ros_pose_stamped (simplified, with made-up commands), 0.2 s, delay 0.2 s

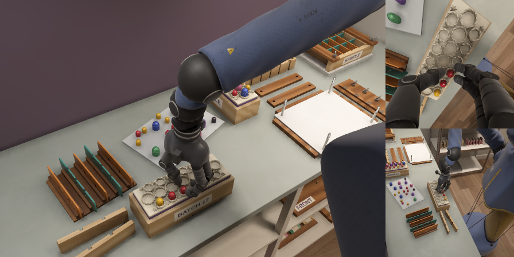R 541 118 120, 0 0 -100, -64 -77 0, 19, tips 0 -22 176, 15 19 178, -15 20 178. Camera -24 235 866, 70 -16 -69, -18 -98 4
pose: {position: {x: 0.5407, y: 0.1178, z: 0.1200}, orientation: {x: 0.940, y: -0.340, z: 0.000, w: 0.001}}
gripper: {position: 0.0188}
thumb: {thumb_x: 0.0000, thumb_y: -0.0216, thumb_z: 0.1763}
index: {index_x: 0.0152, index_y: 0.0191, index_z: 0.1776}
middle: {middle_x: -0.0152, middle_y: 0.0203, middle_z: 0.1780}

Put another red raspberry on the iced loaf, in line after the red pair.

pose: {position: {x: 0.5439, y: 0.1176, z: 0.1369}, orientation: {x: 0.940, y: -0.340, z: 0.000, w: 0.001}}
gripper: {position: 0.0183}
thumb: {thumb_x: 0.0000, thumb_y: -0.0206, thumb_z: 0.1762}
index: {index_x: 0.0152, index_y: 0.0196, index_z: 0.1776}
middle: {middle_x: -0.0152, middle_y: 0.0202, middle_z: 0.1779}
